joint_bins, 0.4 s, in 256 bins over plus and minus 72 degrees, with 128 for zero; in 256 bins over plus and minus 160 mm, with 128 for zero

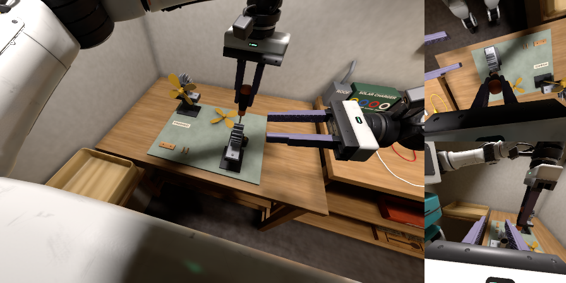R joints 50 60 -53 112 -41 50 -68, 410 -55 294, -1 97 -23, 100 1 0, 56. L joints 107 9 -94 69 -74 94 -129, 514 23 279, 0 -1 -100, 14 99 -1, 28. Torso joints 394. Base. Head 15 53. Camera 141 19 555, 58 16 -80, 26 -97 0

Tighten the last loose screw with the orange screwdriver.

128 128 128 128 128 128 128 112 133 127 122 128 134 125 190 38 128 128 128 128 128 128
